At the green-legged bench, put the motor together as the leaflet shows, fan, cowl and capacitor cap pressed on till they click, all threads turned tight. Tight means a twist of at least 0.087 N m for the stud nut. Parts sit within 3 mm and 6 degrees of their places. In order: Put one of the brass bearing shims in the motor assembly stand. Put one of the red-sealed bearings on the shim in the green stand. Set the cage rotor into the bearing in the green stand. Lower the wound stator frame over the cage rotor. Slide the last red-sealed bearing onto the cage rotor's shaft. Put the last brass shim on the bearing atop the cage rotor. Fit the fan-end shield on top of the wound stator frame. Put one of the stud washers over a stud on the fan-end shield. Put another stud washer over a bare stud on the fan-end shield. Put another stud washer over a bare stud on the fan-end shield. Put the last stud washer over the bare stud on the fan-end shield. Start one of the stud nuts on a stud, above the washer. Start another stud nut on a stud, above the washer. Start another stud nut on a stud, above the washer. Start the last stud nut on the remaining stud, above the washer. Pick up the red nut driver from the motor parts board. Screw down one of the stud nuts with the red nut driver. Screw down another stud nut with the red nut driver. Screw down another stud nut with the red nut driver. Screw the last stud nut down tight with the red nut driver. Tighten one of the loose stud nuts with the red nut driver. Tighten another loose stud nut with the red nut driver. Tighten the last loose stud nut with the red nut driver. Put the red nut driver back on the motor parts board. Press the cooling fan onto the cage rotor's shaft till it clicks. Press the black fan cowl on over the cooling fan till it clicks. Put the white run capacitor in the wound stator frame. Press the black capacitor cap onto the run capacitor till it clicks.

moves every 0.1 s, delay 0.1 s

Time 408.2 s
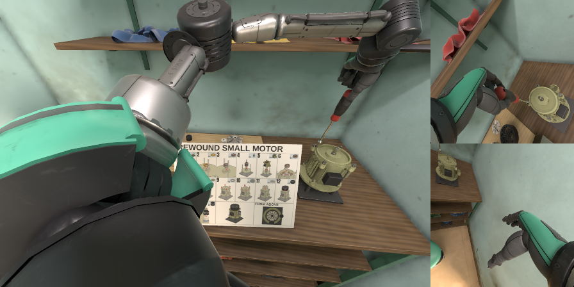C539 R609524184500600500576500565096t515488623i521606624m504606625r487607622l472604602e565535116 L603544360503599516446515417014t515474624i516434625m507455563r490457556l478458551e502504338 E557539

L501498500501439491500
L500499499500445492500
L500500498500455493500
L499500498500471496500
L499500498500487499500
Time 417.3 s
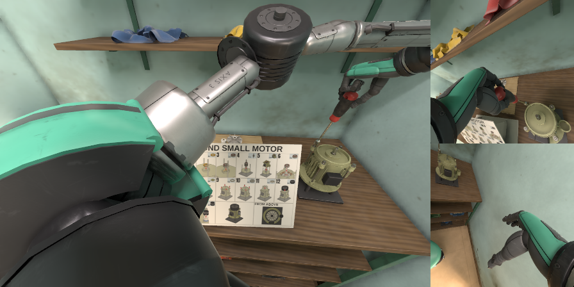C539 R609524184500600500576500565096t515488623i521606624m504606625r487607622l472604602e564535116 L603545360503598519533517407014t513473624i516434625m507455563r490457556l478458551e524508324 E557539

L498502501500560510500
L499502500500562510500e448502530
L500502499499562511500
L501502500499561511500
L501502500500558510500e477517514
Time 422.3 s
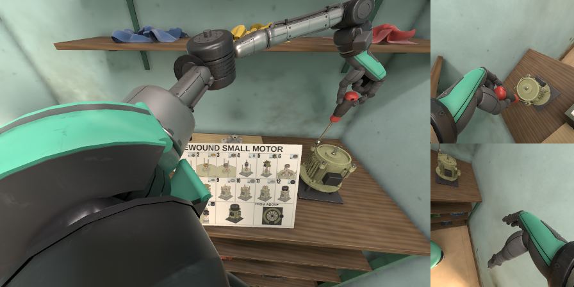C539 R609524184500600500576500565096t515488623i521606624m504606625r487607622l472604602e564535115 L604546360501599516408495539014t516474624i516434625m507455563r490457556l478458551e505516341 E557539

L499496500500498500500
L499495500500482497500
L498495500500469495500
L498497500500458493500e468491510
L499498500500451491500
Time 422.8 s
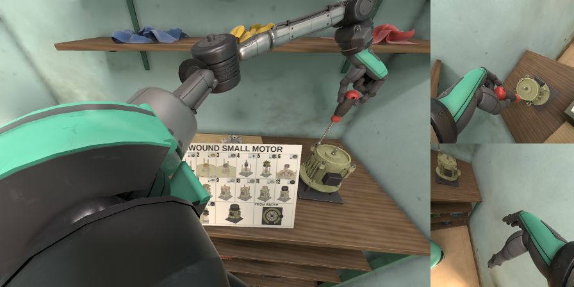C539 R609524184500600500576500565096t515488623i521606624m504606625r487607622l472604602e564535115 L604545360501599516405496531014t516474624i516434625m507455563r490457556l478458551e504517342 E557539

L500500499499448490500
L500499499499448490500
L500499499500446490500e507482492
L500499500500442490500
L501498501500440490500t503463484
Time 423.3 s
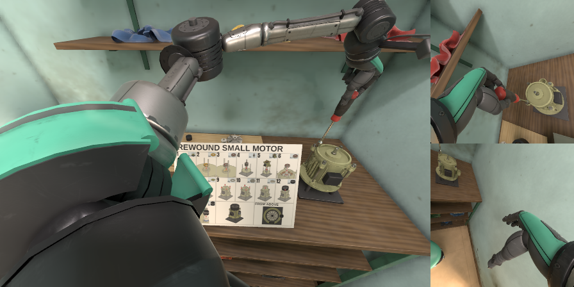C539 R609524184500600500576500565096t515488623i521606624m504606625r487607622l472604602e565535116 L603544360502599515416510446014t516474624i516434625m507455563r490457556l478458551e497510342 E557539

L501499501500439490500e544490475
L501500500501439490500e550491467
L500499500501439490500
L500498499500446492500e551506461
L500499498499456493500
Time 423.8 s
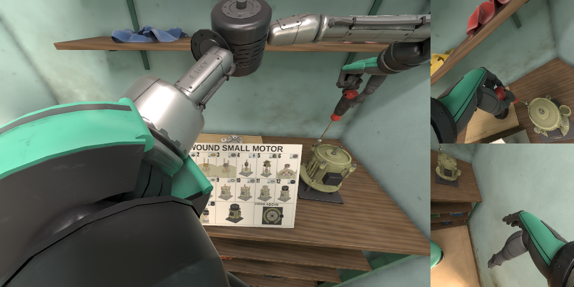C539 R609524184500600500576500565096t515488623i521606624m504606625r487607622l472604602e565535116 L604544361504598518508517402014t515474624i516434625m507455563r490457556l478458551e518505329 E557539

L499499498500471496500
hold
L498499500500497500500
L499500500
hold
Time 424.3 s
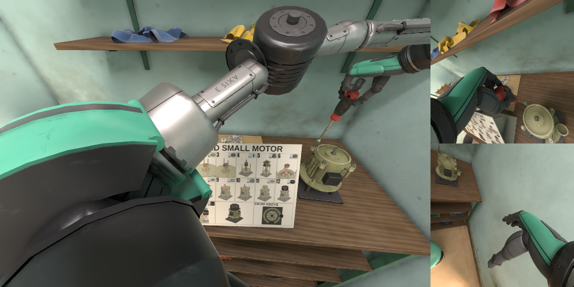C539 R609524184500600500576500565096t515488623i521606624m504606625r487607622l472604602e564535116 L603544360503598518550514414014t515474624i516434625m507455563r490457556l478458551e530509319 E557539

L500502500501508501500
L499504500501521503500
L498505500500537505500e460488533
L497504500500551508500e450488536
L497504500500559510500e446493535
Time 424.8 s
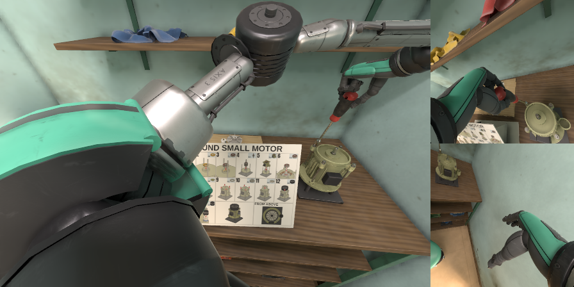C539 R609524184500600500576500565096t515488623i521606624m504606625r487607622l472604602e564535116 L603545360504598519532517407014t515474624i516434625m507455563r490457556l478458551e521506327 E557539

L499504501500561511500e448504532
L500504501500561511500e454510527
L501504502500560511500e463514521
L501503501500558511500e474516515
L501503502500555510500
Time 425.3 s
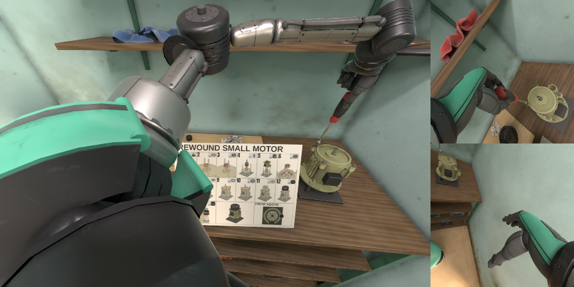C539 R609524184500600500576500565096t515488623i521606624m504606625r487607622l472604602e565535116 L603545360504599516428513432014t515474624i516434625m507455563r490457556l478458551e499507341 E557539

L501503502499552509500
L501502502499551509500
L501501502499551509500
L501501501499547508500
L502501500499540506500e535503485
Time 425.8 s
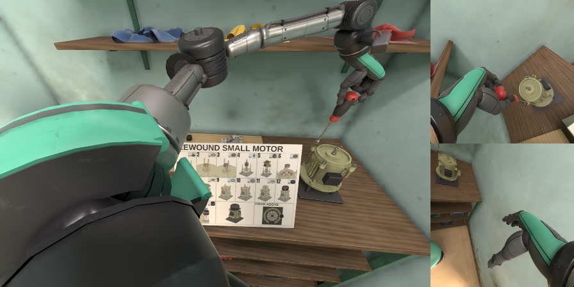C539 R609524184500600500576500565096t515488623i521606624m504606625r487607622l472604602e565535116 L603545360501599515400499508014t515474624i516434625m507455563r490457556l478458551e500515343 E557539

L501500499500524504500
L500498500500507501500
L499496500500489498500
L498495501499476496500
L498496500499463494500
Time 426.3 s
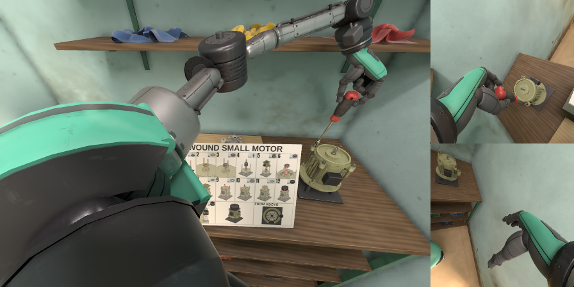C539 R609524184500600500576500565096t515488623i521606624m504606625r487607622l472604602e564535116 L603545360500599515412493546014t515474624i516434625m507455563r490457556l478458551e507516340 E557539

L499497500500454492500
L499499499500449491500e474485504
L500499499500448490500
L500500499500447490500
L500500499500444490500e513480488
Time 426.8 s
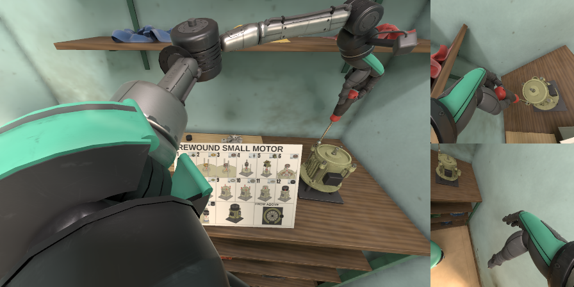C539 R609524184500600500576500565096t515488623i521606624m504606625r487607622l472604602e565535115 L603544360502599514404506471014t515474624i516434625m507455563r490457556l478458551e495510343 E557539

L500499500500441490500
L500498501500439489500
L501499501500439489500e547492473
L501499500500439490500
L501498499500441491500
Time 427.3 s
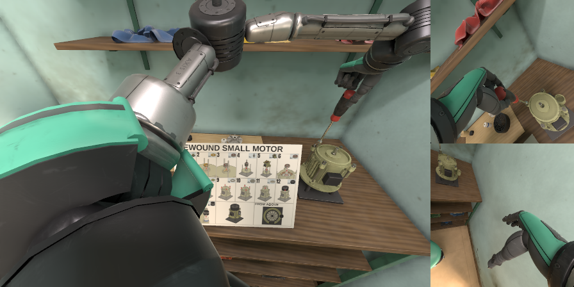C539 R609524184500600500576500565096t515488623i521606624m504606625r487607622l472604602e565535115 L603544360506599516476517404014t515474624i516434625m507455563r490457556l478458551e508504334 E557539

L500500498500450493500
L499500498500463495500
L499500498500480497500
hold
hold
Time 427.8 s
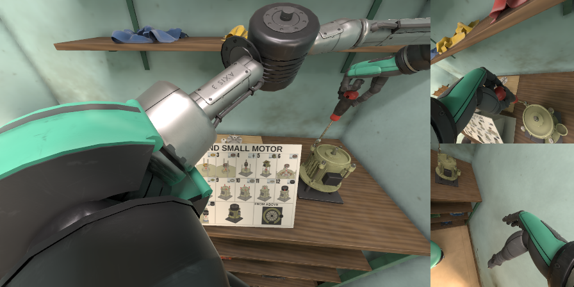C539 R609524184500600500576500565096t515488623i521606624m504606625r487607622l472604602e564535116 L603544360505598519549514414014t515474624i516434625m507455563r490457556l478458551e528508320 E557539

hold
hold
L500500500500502501500
L500502500500513503500e488493510
L500504500500526505500
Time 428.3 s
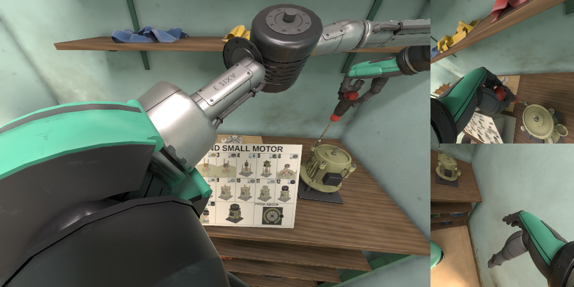C539 R609524184500600500576500565096t515488623i521606624m504606625r487607622l472604602e564535115 L603544360504598519549515414014t515474624i516434625m507455563r490457556l478458551e529508320 E557539

L499504500500542508500
L498503501500554510500e450490534
L498502501500560511500
L499503500500562511500t505463484e449503530
L501502500499561511500
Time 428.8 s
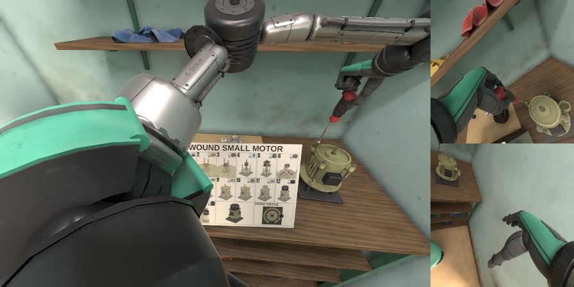C539 R609524184500600500576500565096t515488623i521606624m504606625r487607622l472604602e565535116 L603545360504598517476518405014t515474624i516434625m507455563r490457556l478458551e510504334 E557539

L501502500499559510500
L501501500499556509500e477516514
L501500500500554509500
L501499500500552509500
L500499500499552509500
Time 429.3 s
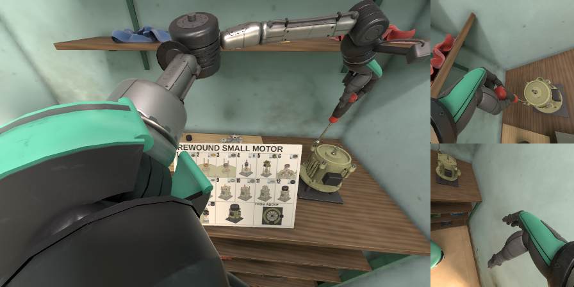C539 R609524184500600500576500565096t515488623i521606624m504606625r487607622l472604602e564535115 L603546360502599516404506471014t515474624i516434625m507455563r490457556l478458551e495510342 E557539

L501498501499550508500
L501498500499544507500
L501498499499535505500
L500497499500518503500
L500496499500500500500
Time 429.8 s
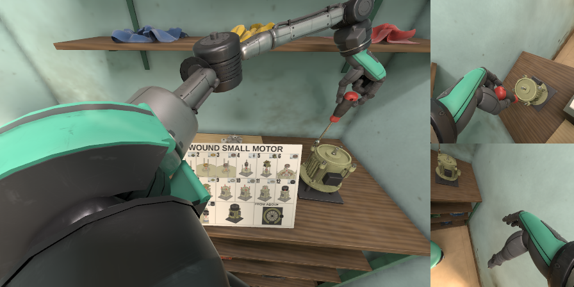C539 R609524184500600500576500565096t515488623i521606624m504606625r487607622l472604602e564535115 L604546360501599515412494548014t515474624i516434625m507455563r490457556l478458551e508517339 E557539

L499495500500482497500
L498495501500470495500
L498497500500459493500
L499499500500452491500
L500500499499449490500
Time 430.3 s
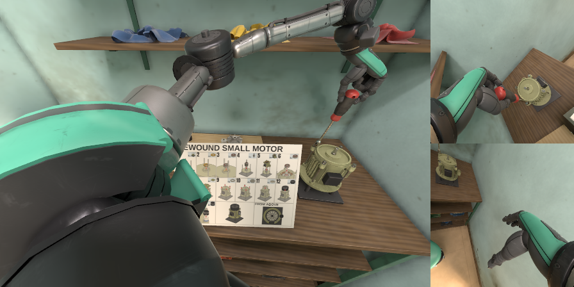C539 R609524184500600500576500565096t515488623i521606624m504606625r487607622l472604602e564535115 L604544360501599515403497525014t515474624i516434625m507455563r490457556l478458551e501515342 E557539

L500499499499448490500
L500499499500446490500e505481492
L500499500500443490500
L500499500500440490500
L500499500500439490500e543489476
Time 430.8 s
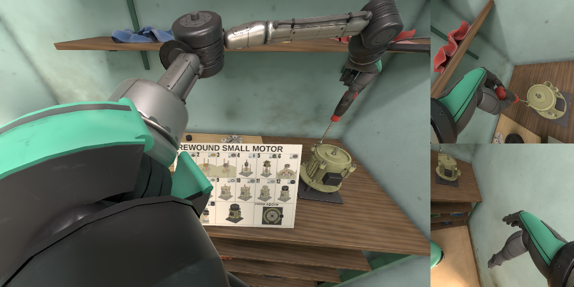C539 R609524184500600500576500565096t515488623i521606624m504606625r487607622l472604602e565535115 L603544360504599515428513432014t515474624i516434625m507455563r490457556l478458551e498508341 E557539

L501499500500439490500e550489468
L500499500500438490500
L500498499500444491500
L500500498500455494500
L499500498500470496500
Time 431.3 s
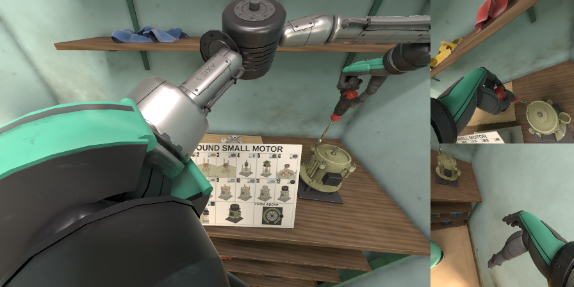C539 R609524184500600500576500565096t515488623i521606624m504606625r487607622l472604602e564535116 L603544360505598518525516405014t515474624i516434625m507455563r490457556l478458551e521506327 E557539

L499500499500485498500
hold
hold
hold
hold
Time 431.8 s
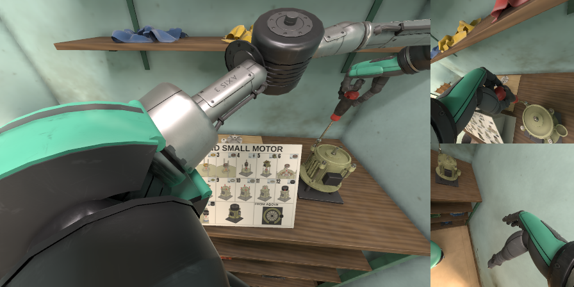C539 R609524184500600500576500565096t515488623i521606624m504606625r487607622l472604602e564535115 L603544360504598519551514415014t515474624i516434625m507455563r490457556l478458551e530509320 E557539

L500503499500514503500e487491511
L500506499500529506500
L498505501500545508500
L498503501500555509500
L498502500500560510500e446496534
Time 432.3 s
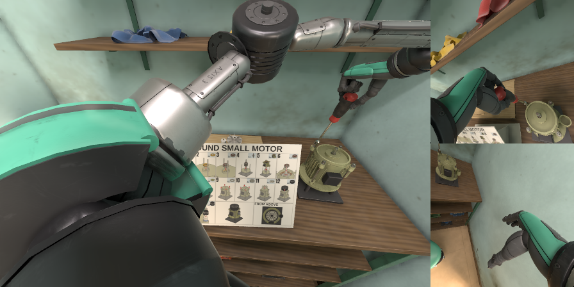C539 R609524184500600500576500565096t515488623i521606624m504606625r487607622l472604602e564535116 L603546360504598518517518403014t515474624i516434625m507455563r490457556l478458551e520506328 E557539

L499502500500561511500
L501502500500561511500
L501502500499560511500e466515519
L501502500499556510500
L500501502500553509500
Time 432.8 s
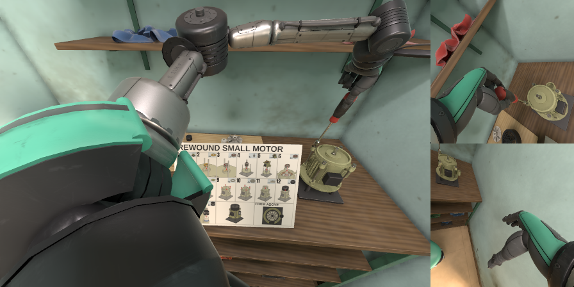C539 R609524184500600500576500565096t515488623i521606624m504606625r487607622l472604602e565535116 L604546360502599516422512439014t515474624i516434625m507455563r490457556l478458551e498508341 E557539

L500501502500552508500
L501500502499552509500
L501499501499550509500
L502499499499544507500
L501498499499534505500
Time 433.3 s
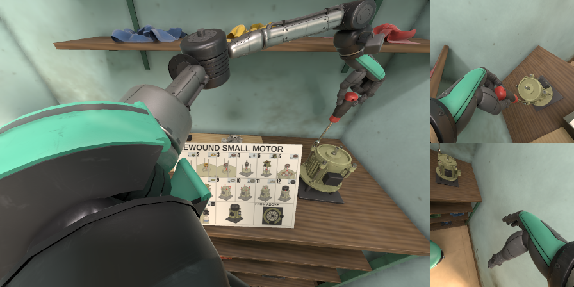C539 R609524184500600500576500565096t515488623i521606624m504606625r487607622l472604602e565535115 L604546360500599515403497525014t515474624i516434625m507455563r490457556l478458551e502516342 E557539

L500497499
L499495499500500500500
L499495500500483497500
L498495501500471495500
L498497500500459493500
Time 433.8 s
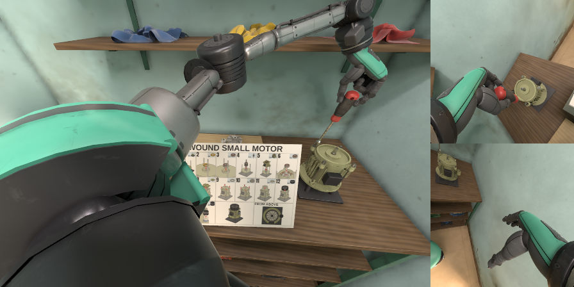C539 R609524184500600500576500565096t515488623i521606624m504606625r487607622l472604602e564535116 L604545360501599515410494544014t515474624i516434625m507455563r490457556l478458551e507517340 E557539

L499499500500452491500
L500499499500449490500
L500499499499448490500e491484498
L500499499499446490500
L500499500500442490500
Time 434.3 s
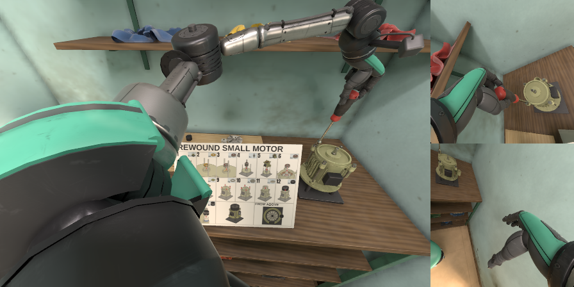C539 R609524184500600500576500565096t515488623i521606624m504606625r487607622l472604602e565535115 L603544360502599515404506474014t515474624i516434625m507455563r490457556l478458551e496512343 E557539

L500499500500440490500e532485482
L501499500500439490500
L501499500500439490500t506462483e549490469
L500500500500439490500
L500498500501444491500e550504462
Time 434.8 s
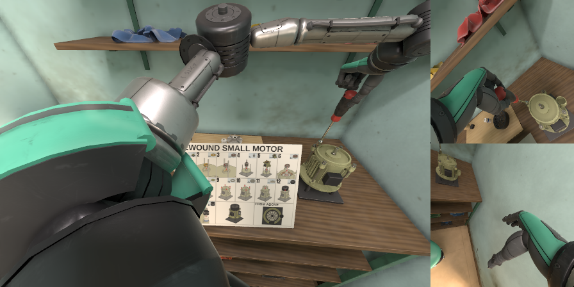C539 R609524184500600500576500565096t515488623i521606624m504606625r487607622l472604602e565535115 L603544360505599516473517405014t515474624i516434625m507455563r490457556l478458551e511506334 E557539

L500499498500454493500
L499499498500470496500
L498500499500485499500
hold
L499500500
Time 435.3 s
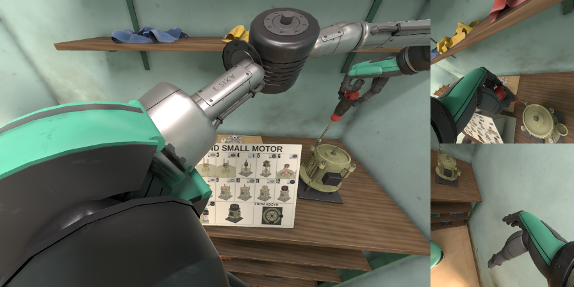C539 R609524184500600500576500565096t515488623i521606624m504606625r487607622l472604602e564535116 L603544360504598519549515414014t517474624i516434625m507455563r490457556l478458551e529509320 E557539

hold
hold
L500494499500501500500
L499488497499501499500t504463484
L494483491498502498500
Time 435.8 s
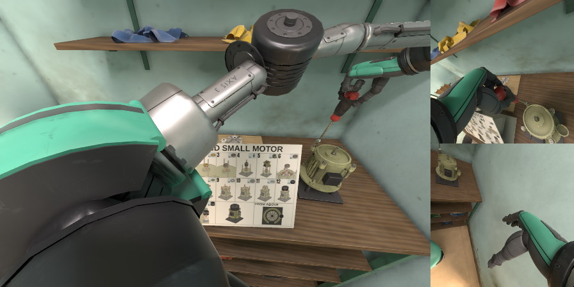C539 R609524184500600500576500565096t515488623i521606624m504606625r487607622l472604602e564535115 L603544360503598519550515415014t517474624i516434625m507455563r490457556l478458551e530509320 E557539

L489484483498504496500e479483513
L484490476497507495500e469478518
L480499471496508495500e466477517
L481505472495507495500e470482513
L484507476496505496500e477489510
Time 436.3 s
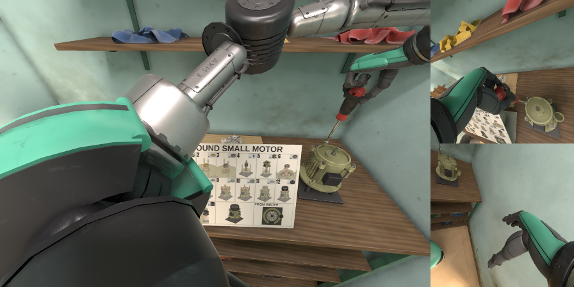C539 R609524184500600500576500565096t515488623i521606624m504606625r487607622l472604602e564535115 L598539350512598515542509410014t516474624i516434625m507455563r490457556l478458551e519501326 E557539

L489507482497503498500e486496507
L493505487498502499500e492498505
L496504492
L497503495499501500500
L498502497
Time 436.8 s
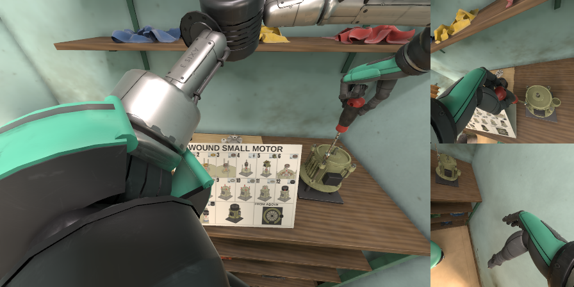C539 R609524184500600500576500565096t515488623i521606624m504606625r487607622l472604602e564535115 L593542342517598510537503407014t516474624i516434625m507455563r490457556l478458551e511498329 E557539

hold
hold
hold
hold
hold
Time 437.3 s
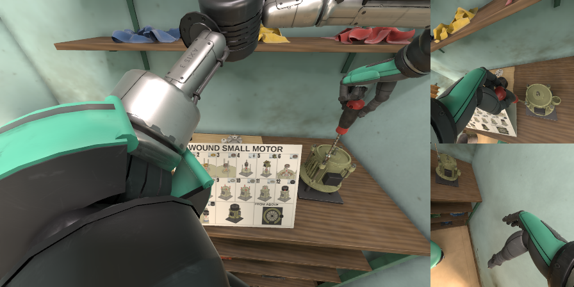C539 R609524184500600500576500565096t515488623i521606624m504606625r487607622l472604602e564535115 L593542341517598509537503407014t516474624i516434625m507455563r490457556l478458551e511498330 E557539

L499499501t503463484
hold
hold
L500500500
hold
